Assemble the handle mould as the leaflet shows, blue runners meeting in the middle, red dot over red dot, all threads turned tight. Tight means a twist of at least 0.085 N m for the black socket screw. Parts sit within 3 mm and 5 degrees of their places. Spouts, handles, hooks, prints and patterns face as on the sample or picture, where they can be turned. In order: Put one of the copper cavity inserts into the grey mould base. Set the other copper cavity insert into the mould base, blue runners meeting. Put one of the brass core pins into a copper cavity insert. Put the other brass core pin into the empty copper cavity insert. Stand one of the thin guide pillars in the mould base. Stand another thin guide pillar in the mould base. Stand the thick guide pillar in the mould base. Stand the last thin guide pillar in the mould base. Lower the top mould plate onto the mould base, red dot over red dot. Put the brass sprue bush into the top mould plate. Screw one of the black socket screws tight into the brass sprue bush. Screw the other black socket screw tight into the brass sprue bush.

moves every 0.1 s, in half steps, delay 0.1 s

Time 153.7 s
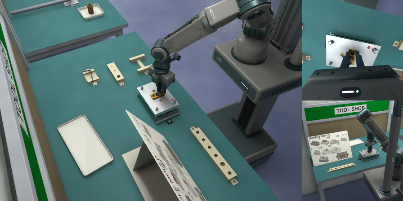C549 R510715454500600500577500436018e574598438

R500500500500384500500e484478537
R500498500498382499500
R500498500498382499500
R500498500500384500500
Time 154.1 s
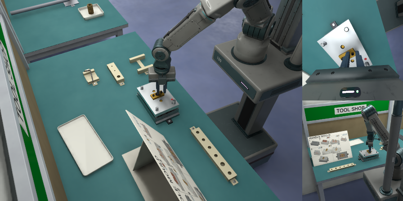C549 R510715454500600500599500514018e571593446

R500500500499384502500
R500500500499384502500
R499500502500384500500
R500500500500384500500
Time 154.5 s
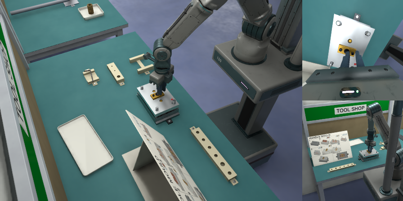C549 R510715454500600500556500583018e567589455

R500500500498384499500
R500498500498384499500
R499498502500384500500e488494534
R502500501499384502500
